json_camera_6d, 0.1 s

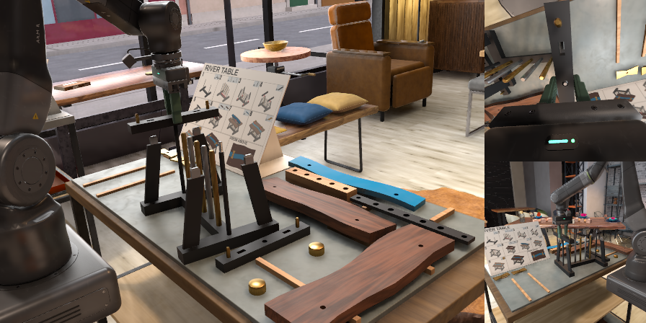R -162 -107 1169, 7 93 35, -46 -28 84, 30. Base. Camera 532, -8 -93 -35
{"arm": {"position": [-0.162, -0.107, 1.169], "rotation": [-0.885, 0.224, -0.407, -0.459, -0.281, 0.843], "gripper": 0.030}, "base": [0.000, 0.000, 0.000]}

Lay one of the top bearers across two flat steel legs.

{"arm": {"position": [-0.161, -0.103, 1.171], "rotation": [-0.885, 0.224, -0.408, -0.459, -0.281, 0.843], "gripper": 0.000}, "base": [0.000, 0.000, 0.000]}
